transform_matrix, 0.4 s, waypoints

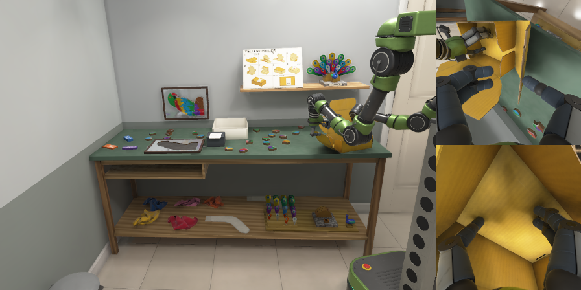R 611 -30 19, 1 2 -100, -80 60 1, 84, tips 0 -51 146, 12 50 147, -12 50 146. L 579 204 129, 20 -65 -73, 2 75 -66, 44, tips 0 30 129, 12 -30 130, -12 -31 131. Base. Camera -1052 1170 703, 93 -17 -33, -20 -98 -4
right matrix: -0.605 -0.797 0.006 0.611 -0.796 0.605 0.018 -0.030 -0.019 0.006 -1.000 0.019; gripper: 0.084; thumb: 0.000 -0.051 0.146; index: 0.012 0.050 0.147; middle: -0.012 0.050 0.146
left matrix: -0.979 0.023 0.203 0.579 -0.117 0.752 -0.649 0.204 -0.168 -0.659 -0.733 0.129; gripper: 0.044; thumb: 0.000 0.030 0.129; index: 0.012 -0.030 0.130; middle: -0.012 -0.031 0.131
base: 0.000 0.000 0.000

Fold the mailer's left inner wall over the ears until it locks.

right matrix: -0.607 -0.795 -0.012 0.607 -0.795 0.606 0.033 -0.029 -0.019 0.030 -0.999 0.004; gripper: 0.085; thumb: 0.000 -0.048 0.146; index: 0.012 0.055 0.148
left matrix: -0.979 0.043 0.200 0.579 -0.115 0.692 -0.713 0.264 -0.169 -0.721 -0.672 0.071; thumb: 0.000 0.031 0.129
